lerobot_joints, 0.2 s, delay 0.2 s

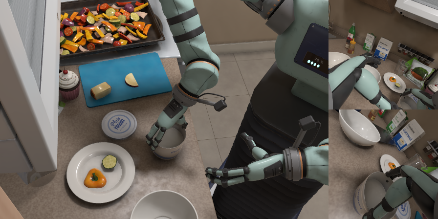R joints -57 147 41 134 61 -63 141, 386 -258 62, 0 1 -100, 96 -29 0, 81, tips 13 -14 101, 18 89 104, 3 84 105. L joints 42 21 -37 121 52 -65 109, 419 -97 194, -11 -93 -36, -99 12 0, 81, tips 13 21 97, 18 -99 98, 3 -100 99. Torso joints 305. Camera 815 -10 822, -52 -32 -80, -59 81 5
{"right_j1.pos": -57.2, "right_j2.pos": 146.8, "right_j3.pos": 40.8, "right_j4.pos": 133.7, "right_j5.pos": 60.6, "right_j6.pos": -63.3, "right_j7.pos": 141.4, "right_grip.pos": 100, "right_thumb_x.pos": 13.1, "right_thumb_y.pos": -13.6, "right_thumb_z.pos": 101.3, "right_index_x.pos": 18.0, "right_index_y.pos": 89.1, "right_index_z.pos": 104.2, "right_middle_x.pos": 3.1, "right_middle_y.pos": 83.6, "right_middle_z.pos": 105.3, "left_j1.pos": 41.9, "left_j2.pos": 21.4, "left_j3.pos": -36.9, "left_j4.pos": 120.6, "left_j5.pos": 51.9, "left_j6.pos": -64.5, "left_j7.pos": 109.0, "left_grip.pos": 100, "left_thumb_x.pos": 12.9, "left_thumb_y.pos": 20.6, "left_thumb_z.pos": 97.5, "left_index_x.pos": 18.2, "left_index_y.pos": -98.9, "left_index_z.pos": 97.8, "left_middle_x.pos": 3.4, "left_middle_y.pos": -99.7, "left_middle_z.pos": 99.3, "t1.pos": 305.4}

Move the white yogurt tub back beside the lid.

{"right_j1.pos": -54.9, "right_j2.pos": 145.7, "right_j3.pos": 40.4, "right_j4.pos": 134.5, "right_j5.pos": 62.6, "right_j6.pos": -63.4, "right_j7.pos": 139.7, "right_grip.pos": 90, "right_thumb_x.pos": 12.2, "right_thumb_y.pos": -0.4, "right_thumb_z.pos": 104.2, "right_index_x.pos": 17.5, "right_index_y.pos": 78.5, "right_index_z.pos": 107.6, "right_middle_x.pos": 3.3, "right_middle_y.pos": 77.9, "right_middle_z.pos": 105.2, "left_j1.pos": 41.9, "left_j2.pos": 21.4, "left_j3.pos": -36.9, "left_j4.pos": 120.8, "left_j5.pos": 51.8, "left_j6.pos": -64.6, "left_j7.pos": 109.1, "left_grip.pos": 100, "left_thumb_x.pos": 12.8, "left_thumb_y.pos": 20.7, "left_thumb_z.pos": 97.4, "left_index_x.pos": 17.9, "left_index_y.pos": -99.5, "left_index_z.pos": 97.8, "left_middle_x.pos": 3.3, "left_middle_y.pos": -99.9, "left_middle_z.pos": 99.3, "t1.pos": 305.3}
